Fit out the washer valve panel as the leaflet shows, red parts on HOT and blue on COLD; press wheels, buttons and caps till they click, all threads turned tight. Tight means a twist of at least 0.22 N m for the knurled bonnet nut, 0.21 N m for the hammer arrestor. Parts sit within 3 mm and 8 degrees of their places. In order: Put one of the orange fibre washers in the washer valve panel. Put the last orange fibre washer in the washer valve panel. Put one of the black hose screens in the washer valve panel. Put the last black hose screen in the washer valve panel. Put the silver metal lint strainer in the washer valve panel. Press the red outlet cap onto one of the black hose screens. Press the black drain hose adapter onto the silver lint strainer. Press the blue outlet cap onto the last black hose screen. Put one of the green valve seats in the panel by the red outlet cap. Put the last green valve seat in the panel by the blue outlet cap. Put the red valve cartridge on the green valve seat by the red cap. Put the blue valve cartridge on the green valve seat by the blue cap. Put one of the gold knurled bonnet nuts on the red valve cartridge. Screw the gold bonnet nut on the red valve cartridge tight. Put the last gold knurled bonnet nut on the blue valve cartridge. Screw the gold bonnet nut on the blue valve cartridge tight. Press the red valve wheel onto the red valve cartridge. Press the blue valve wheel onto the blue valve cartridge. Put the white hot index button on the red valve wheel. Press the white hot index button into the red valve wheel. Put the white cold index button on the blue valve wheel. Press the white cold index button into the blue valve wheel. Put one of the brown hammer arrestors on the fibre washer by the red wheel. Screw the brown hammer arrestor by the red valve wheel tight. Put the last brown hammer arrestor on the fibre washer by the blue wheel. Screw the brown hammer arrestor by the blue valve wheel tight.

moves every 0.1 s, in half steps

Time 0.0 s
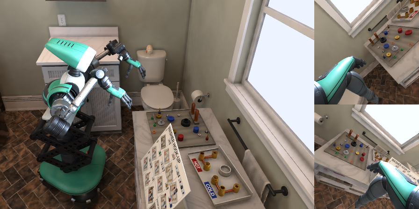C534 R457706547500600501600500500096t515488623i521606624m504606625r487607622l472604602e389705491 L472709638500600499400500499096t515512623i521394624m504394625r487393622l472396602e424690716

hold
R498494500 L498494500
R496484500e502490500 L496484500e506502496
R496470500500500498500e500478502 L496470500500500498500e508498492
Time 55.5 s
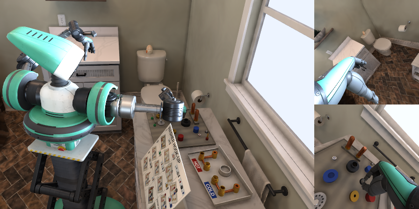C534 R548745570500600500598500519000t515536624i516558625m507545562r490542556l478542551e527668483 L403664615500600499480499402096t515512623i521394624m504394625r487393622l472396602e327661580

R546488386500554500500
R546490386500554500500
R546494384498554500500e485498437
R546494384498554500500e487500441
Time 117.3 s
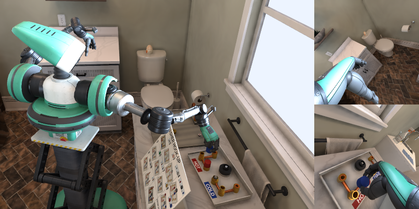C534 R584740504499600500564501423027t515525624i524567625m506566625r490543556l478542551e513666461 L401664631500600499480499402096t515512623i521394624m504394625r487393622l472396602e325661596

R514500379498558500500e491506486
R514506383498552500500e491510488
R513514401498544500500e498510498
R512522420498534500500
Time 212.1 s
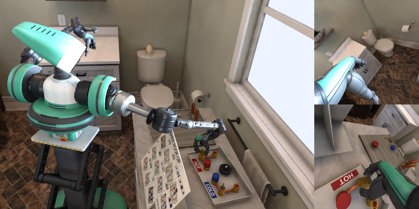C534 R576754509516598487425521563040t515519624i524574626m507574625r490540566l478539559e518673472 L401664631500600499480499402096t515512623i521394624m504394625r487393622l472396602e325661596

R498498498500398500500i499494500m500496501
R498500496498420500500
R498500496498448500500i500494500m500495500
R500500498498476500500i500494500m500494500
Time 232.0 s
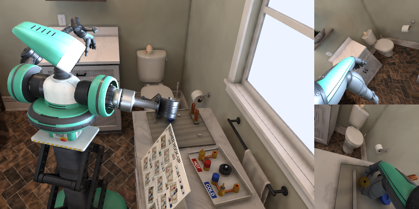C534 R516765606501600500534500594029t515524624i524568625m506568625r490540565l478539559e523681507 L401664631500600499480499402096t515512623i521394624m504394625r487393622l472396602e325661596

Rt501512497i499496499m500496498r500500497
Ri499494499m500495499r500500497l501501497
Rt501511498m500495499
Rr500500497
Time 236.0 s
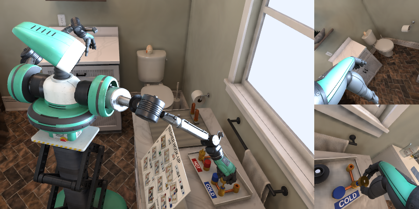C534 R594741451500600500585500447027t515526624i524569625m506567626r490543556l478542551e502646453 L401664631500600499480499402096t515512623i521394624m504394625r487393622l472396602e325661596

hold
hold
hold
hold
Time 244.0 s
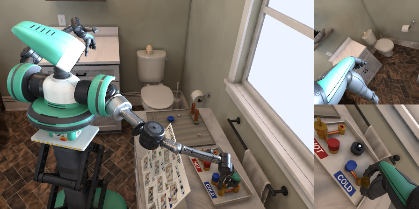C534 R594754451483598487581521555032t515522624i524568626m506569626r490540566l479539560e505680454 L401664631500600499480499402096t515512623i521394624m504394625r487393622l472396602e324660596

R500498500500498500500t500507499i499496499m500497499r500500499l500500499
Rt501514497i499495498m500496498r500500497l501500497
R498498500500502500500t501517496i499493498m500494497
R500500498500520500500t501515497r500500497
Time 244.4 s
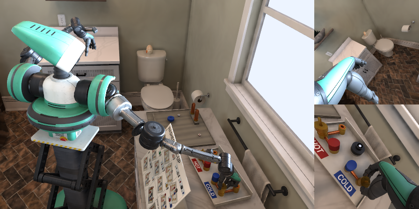C534 R594754451483598488582521553029t515524624i524568625m506569625r490540563l479539557e505680454 L401664631500600499480499402096t515512623i521394624m504394625r487393622l472396602e324660596

R500498498500542500500i499492498m500493498r500500497l501501497
R500498496500566500500
R500500496500582500500r500500497
R500500496500590500500i498492498r500501497l500500498
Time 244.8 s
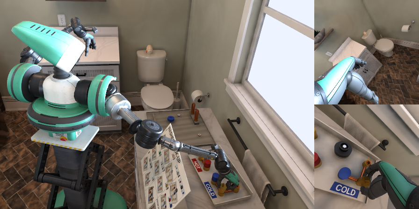C534 R594754451480598498598521505029t515524624i524568625m506568625r490540560l479540555e502675449 L401664631500600499480499402096t515512623i521394624m504394625r487393622l472396602e324660596

R500500496500592500500
R498500498500594500500r500501497l500500498
R496500498500600500500
R496500498500604500500
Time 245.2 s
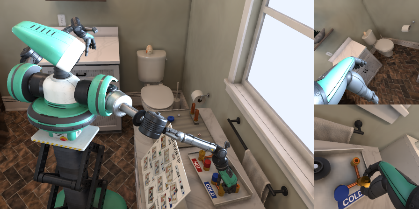C534 R594754451484598512577520439029t515525624i524568625m506568625r490541557l479540552e505665452 L401664631500600499480499402096t515512623i521394624m504394625r487393622l472396602e324660596

R496500498500606498500i499491498r500501499l500501499
R496500498500606498500
R496500498500606500500
R496500500500598500500t503514496r499501499l500501499
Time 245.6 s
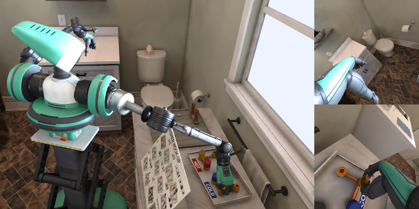C534 R594754450498598520511520403029t515524624i525568625m506568625r490542557l478541552e513665462 L401664631500600499480499402096t515512623i521394624m504394625r487393622l472396602e324660596

R496500502500576500500
R498500502500542500500t502509498i499495499m500496499r500501500
R500500500500496500500t500502500i500499500m500499500r501500500l500499501
R502500500500454502500t500499500i500501500m500501500r501499501
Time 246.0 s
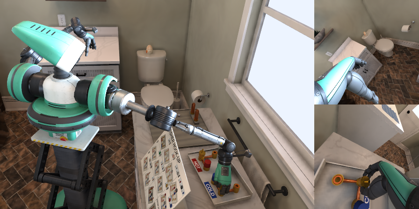C534 R594754450502598520494520402030t516523624i525568626m506568625r490542556l478541551e516668468 L401664631500600499480499402096t515512623i521394624m504394625r487393622l472396602e324660596

R504500500500420502500t499499500i500502500m500502500
R504500500502400500500t499498500i500502500m500503500
R504498502502396500500t499498500i500502500m500503500
R504498502500396500500t499496500i500504500m500504500r500499502l501500502
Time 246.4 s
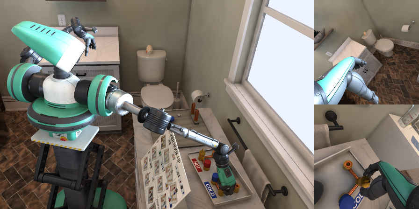C534 R594754451487598516560520423036t515521624i525571626m506572625r491541557l478540552e510663458 L401664631500600499480499402096t515512623i521394624m504394625r487393622l472396602e324660596

R504498502500394500500t500498500i499504500l500500503
R502498502502396500500i499502500r499499505l500499503
R502500502502402500500l501498503
R502500502500408498500l501498503
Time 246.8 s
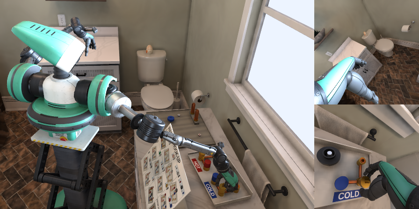C534 R595754451479598502597521485040t515519624i524574626m506574625r490540562l478539556e503668450 L401664631500600499480499402096t515512623i521394624m504394625r487393622l472396602e324660596

R500500502500410498500r500500502l501499503
R498500502500410500500t500502500i500498500m500499500r500500504l500500503
R500500504500420500500t500506500i500494500m500495500
R500500504500436500500i500494500
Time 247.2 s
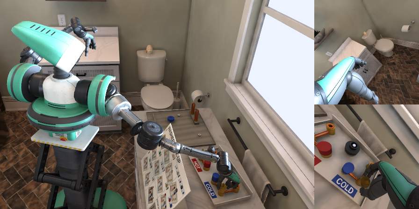C534 R594754451482598490587521544035t515521625i524570626m506572625r490540566l478539559e503678452 L401664631500600499480499402096t515512623i521394624m504394625r487393622l472396602e324660596

R500498500500474500500t500502500i500494500m500495500
R500498498500520500500t500499500i500498500m500498500
R500500496498558500500t500506499i499497499m500498499r500500499
R500500496498580500500t501513497i499495498m500497498r500500497l501501498
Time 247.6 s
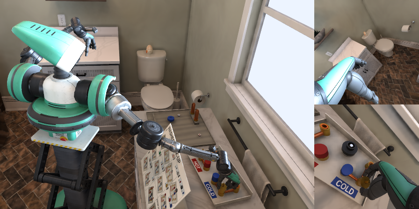C534 R595754451480598494595521524032t515522625i524569626m506569625r490540566l478539559e503678451 L401664631500600499480499402096t515512623i521394624m504394625r487393622l472396602e324660596

R498500496500588500500t501514497i499494498m500496498
R498500496500592498500i499493498m500495498r500500497l501501497
R498500496500594498500t502509498m500496499r500500497
R498500496500598500500l501500498
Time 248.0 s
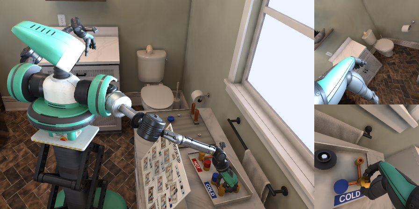C534 R594754451482598508589520458030t514524624i524569625m507569624r490540562l479540556e504667450 L401664631500600499480499402096t515512623i521394624m504394625r487393622l472396602e324660596

R498500498500602500500r500500497l500500498
R496500498500606498500i499494499l500500498
R496500498500606498500
R496500498500606500500r500501497l500501498
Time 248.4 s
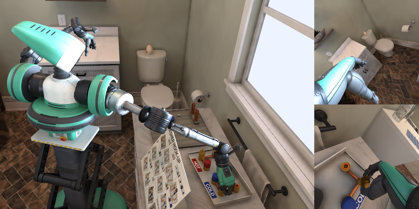C534 R594754450494598519533520408030t515524624i524568625m507569624r490540560l479540554e511664459 L401664631500600499480499402096t515512623i521394624m504394625r487393622l472396602e324660596

R496500500500600500500
R496500502500580500500
R498500502500552500500t502507499i499496499m500498500l500500499
R500500500500506500500t501502500i500499500m500499500r500500501l500500501
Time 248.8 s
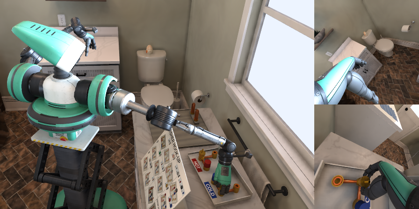C534 R594754451504598520485520403030t515524624i524569626m507569625r490541557l478541552e517668469 L401664631500600499480499402096t515512623i521394624m504394625r487393622l472396602e324660596

R500500500500460502500t500499500i500501500m500501500
R502500500500424502500t500498500i500501500m500501500
R504500500500404500500t499498500i500502500m500502500
R504498500502396500500t499498500i500502500m500503500
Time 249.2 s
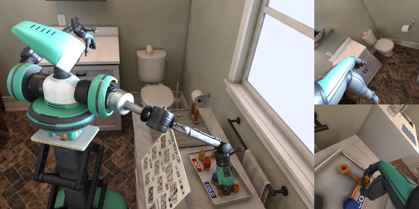C534 R594754450491598518541520411035t515521624i524571626m507570625r490541558l478541553e512664461 L401664631500600499480499402096t515512623i521394624m504394625r487393622l472396602e324660596

R504498502502396500500m500503500
R504498504502396500500i500503500r500499502l500499501
R504500504500396500500r500499504l501498503
R502500502500402500500m500501500
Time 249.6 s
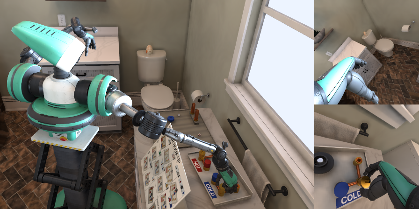C534 R594754451480598506592521465039t515520624i524574626m507573625r490540561l479539555e505665452 L401664631500600499480499402096t515512623i521394624m504394625r487393622l472396602e324660596

R502500502502406500500r500500504l501499503
R502498502502408500500r500501504
R500500504500408500500l500500502
R498500502500418498500t500505500i500494499m500496500l500500502
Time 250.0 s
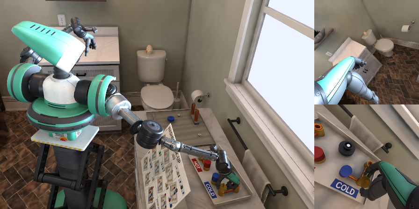C534 R594754451480598493593521531039t515520624i524574626m507574625r490540565l479539558e502676451 L401664631500600499480499402096t515512623i521394624m504394625r487393622l472396602e324660596

R498500502500432498500
R498498502500454500500t500505500i500494500m500496500
Rt500499500i499501500m500496500
Rt500499500m500496500
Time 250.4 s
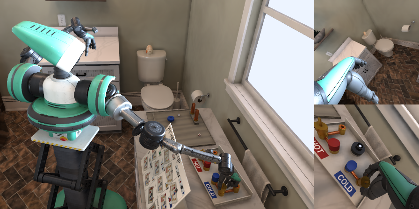C534 R594754451483598488581521555033t515522625i524570625m507569625r490541566l479539559e505680455 L401664631500600499480499402096t515512623i521394624m504394625r487393622l472396602e324660596

R500500498t500501500i499499500m499500500
Rt501508498i500495499m499498499r500500499
Rt501512498i500493499m499496499r500500497l501501498
R500500498498510500500t500508498i500495499m500497499
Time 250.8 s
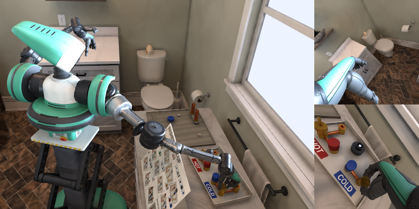C534 R594754451483598488582521554030t515524624i524569625m506568625r490541564l479539558e505681455 L401664631500600499480499402096t515512623i521394624m504394625r487393622l472396602e324660596

R500500498498532500500t500508499m500497499r500500497l501500497
R500500496500556500500t501510498i499494499m500497499r500500497l500500498
R500500496500576500500l500500498
R500500494500588500500m500496499r500500497l500500498e497444486 Le498500500
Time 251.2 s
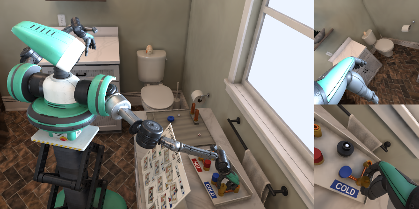C534 R594754451479598496597521512030t514524624i524569625m506568625r491540561l479539555e502676450 L401664631500600499480499402096t515512623i521394624m504394625r487393622l472396602e324660596

R500500496500592498500l500501498
R498500496500592498500t501510498r499500497l500501498
R498500496500596500500t501511498l500501498
R498500496502602500500i499493499r500501498l500501498
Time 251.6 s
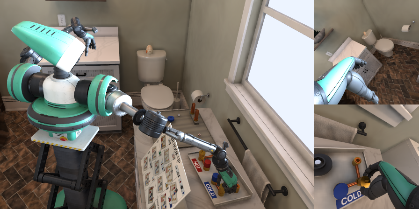C534 R594754450483598511582520446029t514524624i524569625m506568625r490540558l479540553e506664453 L401664631500600499480499402096t515512623i521394624m504394625r487393622l472396602e324660596

R496500498500606500500r500501498
R496500498500606500500t502512497m500495498l500501499
R496502498500606500500i498493498r500501499l500501499
R496502498500604500500t502513497i498493498
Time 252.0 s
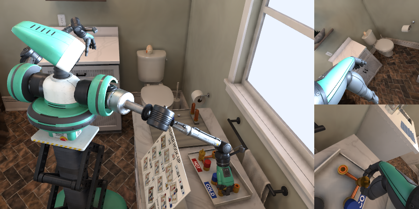C534 R594754450496598520518520404029t515524624i524568625m506567624r490542556l478542551e513663462 L401664631500600499480499402096t515512623i521394624m504394625r487393622l472396602e324660596

R496500500500586500500t502514497i498493498r500502499
R498500500500560500500t502512498i499495499m500497500
R498500500500514500500t501504500i500498500m500499500r499500500
R500500500500468500500t501500500i500501500m500501500r500499500
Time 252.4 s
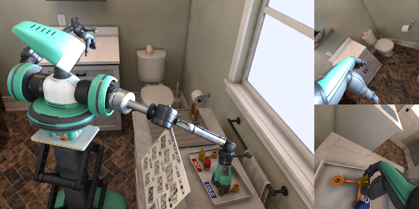C534 R594754450503598520490520403030t515523625i524568626m506568625r490543556l478542551e517667470 L401664631500600499480499402096t515512623i521394624m504394625r487393622l472396602e324660596

R502500500500430502500t500499500i500501500
R504500500500406502500t499498500i500502500m500502500
R506500502502398500500t499498500i500502500m500503500
R506498502502394500500t499498500i500503500m500504500
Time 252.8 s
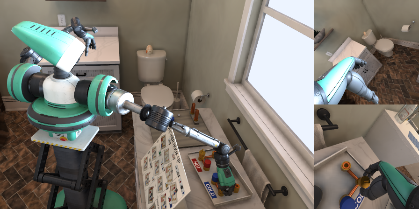C534 R594755450488598517554521418035t515520625i524571626m506570625r490542556l478542551e512662460 L401664631500600499480499402096t515512623i521394624m504394625r487393622l472396602e324660596

R504498504502394500500m500503500
R504498504502394498500t500499500i500503500r500500503l500499501
R504498504500398498500m500502501r500499504l501498505
R502498502500404498500i500501500r500498508l500498504
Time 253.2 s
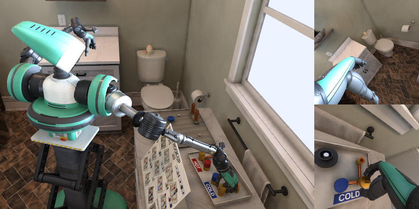C534 R595754451479598503596521479040t515519625i524574626m506573625r490541559l478540554e505666452 L401664631500600499480499402096t515512623i521394624m504394625r487393622l472396602e324660596

R500500502500408500500l501498504
R500500502500410500500l500499504
R500500504500414500500t500506500i500495500m500495500r500500503l501499504
R500500502500428500500i500494500l500500503
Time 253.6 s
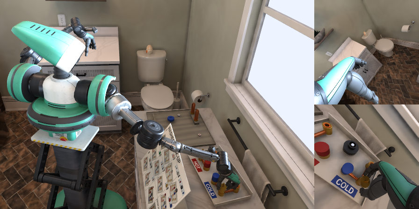C534 R594755451481598490589521541035t515521625i524572626m506572626r490540565l479539559e503677452 L401664631500600499480499402096t515512623i521394624m504394625r487393622l472396602e324660596

R500498502500458500500t500506500i500494500m500494500
R500498500500504500500t500501500i500499500m500494500
R500500496500544500500m500494500
R498500496500572500500t501507499i500496499m500498499
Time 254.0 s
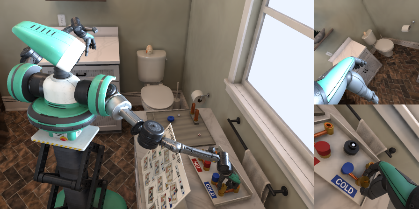C534 R595754450480598493593521531032t514522625i524570626m506568626r490540566l478539559e503678452 L401664631500600499480499402096t515512623i521394624m504394625r487393622l472396602e324660596

R498498496500586498500t502513497i499493498m500496497r500500498l501501498
R498500496500592498500t503518496i499491498m500494497r500500497
R498500498500592500500t503515496m500493497l501500497
R498500498500596500500t502511498i499493499m500495499r500500497l500500498
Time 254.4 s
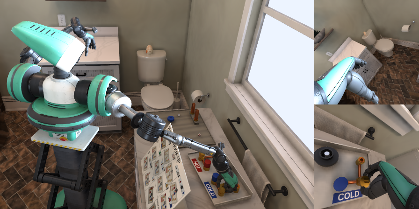C534 R594754450481598507591521465029t514525624i524569626m506568625r490540563l479539557e504667451 L401664631500600499480499402096t515512623i521394624m504394625r487393622l472396602e324660596

R498500500500602500500t502512497m500494498r500500497l500500498
R498500500500604500500t503514497i499492498l500500498
R498500500498604500500t503515497r500500497l501501498
R498500500498606500500t504516496l500501498
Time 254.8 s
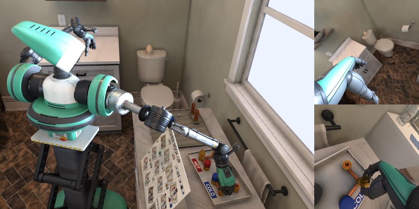C534 R594755450492598518541520411029t514524625i524568625m507567625r491540560l479540554e511662459 L401664631500600499480499402096t515512623i521394624m504394625r487393622l472396602e324660596

R496500500500606500500r500500497l500501498
R498500500500590500500r499501497l500500498
R500500500500568500500t504514497r500501498l500500498
R500500500500526500500t502507499i499497499m500498499r500500501l500500499
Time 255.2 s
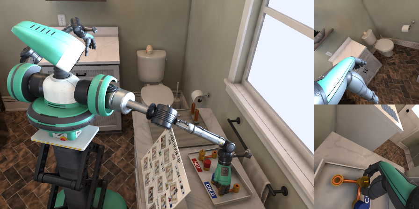C534 R594755450504598519485520403029t513524624i524568625m507567625r490541557l479541552e517667470 L401664632500600499480499402096t515512623i521394624m504394625r487393622l472396602e324660596

R502500500500478500500t501500500i500501500m500501500l500500501
R504500498502438502500t500499500i500501500
R506500500502412502500t500499500i500502500m500502500
R506498502502398500500t499498500i500502500m500503500
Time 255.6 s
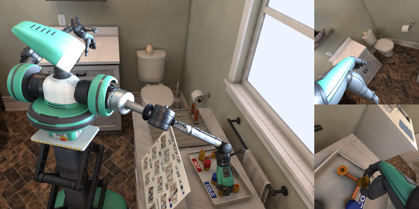C534 R594755450493598519533520408033t514521625i524570625m506569625r491540559l478541553e514664463 L401664631500600499480499402096t515512623i521394624m504394625r487393622l472396602e324660596

R504498502500394500500t499497500i500504500m500504500
R502498502500394500500t500497499m500504500r500500502l500500502
R502498504502396500500
R504498504502400500500t501500500r499501504l501498503
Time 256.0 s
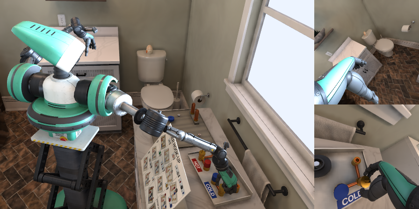C534 R594754451481598508589521459040t514518624i524573625m507573625r491540561l478540555e506663453 L401664631500600499480499402096t515512623i521394624m504394625r487393622l472396602e324660596

R502500502500404500500r500500504l501498503
R500500502500408500500r500500504l501499503
R500500502500408500500r500500502l500500502
R500500504500412500500t501504500i500497500m500497500r500500502l500500502
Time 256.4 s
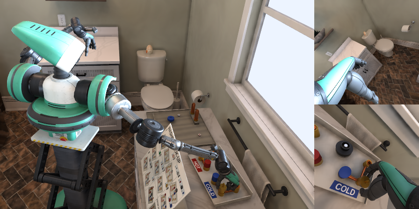C534 R594755450480598493595521525040t515519625i524574625m507574625r490540565l479539558e503674450 L401664631500600499480499402096t515512623i521394624m504394625r487393622l472396602e324660596

R498500502500426500500t501506500i500495500m500496500
R500498502500444500500m500496500l500500501
R500498502500470500500t500505500i500498500m500496500
Rt499500500i499500500m500495501
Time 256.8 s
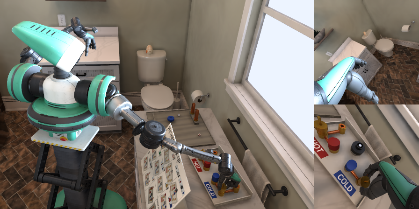C534 R594755451483598487581521555033t516522625i524570626m506569625r490540566l479539559e505680455 L401664631500600499480499402096t515512623i521394624m504394625r487393622l472396602e324660596

Rt499503499i499499500m499500500
Rt500508498i499496499m500498499r500500499l500500499
Rt500514497i499493499m500496498r500500497l501500497
Rt500512498i500494499
R500500498r500500497l501501497
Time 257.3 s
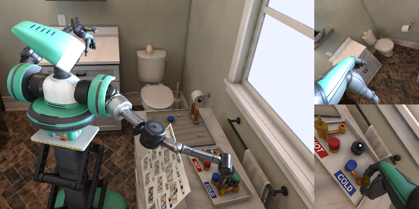C534 R594755451483598487581521555031t516523625i524569626m506569625r491540563l479539557e505680455 L401664631500600499480499402096t515512623i521394624m504394625r487393622l472396602e324660596

Rr500500497l501501497
hold
R500500498r500500497l500500498
Rr499500497l500500498
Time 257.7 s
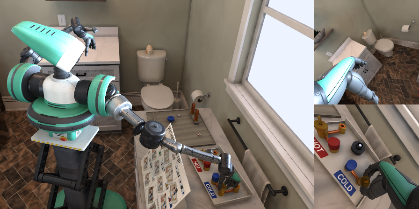C534 R594755451483598487581521555031t516523625i524570626m506569625r491540560l479540554e505680455 L401664631500600499480499402096t515512623i521394624m504394625r487393622l472396602e324660596

Rt500512497m500495498l500500498
R500500498500514500500t500514497i499493498m500494498r500501498l500501498
R500500498500534500500t500515496i498492498r500501498
R500500496500558500500l500501499
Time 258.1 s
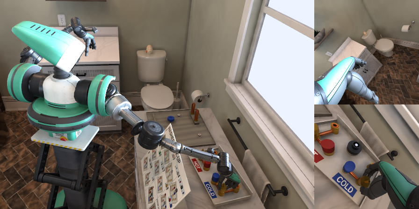C534 R594755451481598491589521539030t515524625i524569625m507568625r490541557l479541552e504679453 L401664631500600499480499402096t515512623i521394624m504394625r487393622l472396602e324660596

R500500496500578500500t501515496r500501499l500501499
R500500494500588500500
R500500496500592500500e514436507
R500500496500594500500t501513497i499493498m500495498r499501499
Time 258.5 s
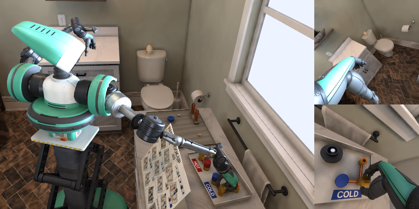C534 R594754451480598504595520477030t515524624i524569625m507568625r490541557l478541551e503668450 L401664631500600499480499402096t515512623i521394624m504394625r487393622l472396602e324660596

R498500496500596500500t501514497
R498500496500600500500t501511498i499495499m500496499r499501499
R496500496500604500500
R496500496500606500500r500501500
